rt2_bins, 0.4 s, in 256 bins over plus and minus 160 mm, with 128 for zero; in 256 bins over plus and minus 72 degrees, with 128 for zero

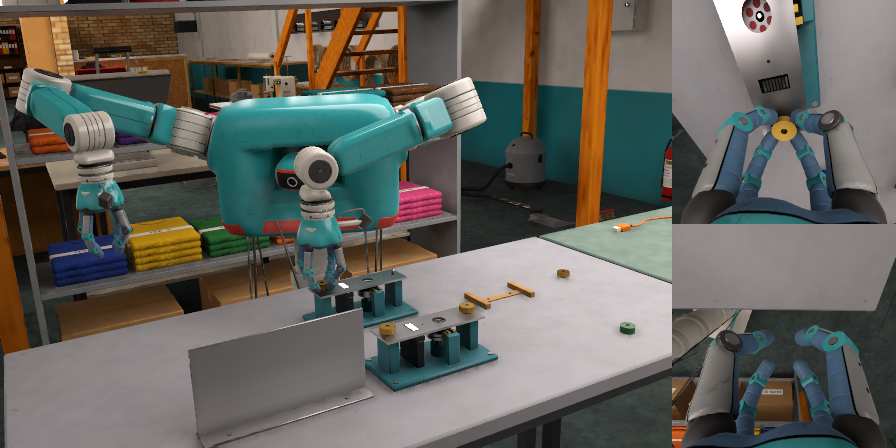R 419 -365 165, 0 1 -100, -32 -95 -1, 34, tips 0 -24 123, 24 0 123, 0 24 123, -24 0 123. L 448 28 87, -1 0 -100, 52 85 -1, 23, tips 0 18 124, 18 0 124, 0 -18 124, -18 0 125. Camera 1581 59 522, -96 0 -28, 1 100 -5

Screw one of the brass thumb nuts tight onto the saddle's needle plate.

0 128 128 128 128 128 128 186 128 128 128 128 128 128 128 128 128 128 128 128 128 128 128 128 128 40 246 128 117 122 113 128 119 128 141 119 141 128 119
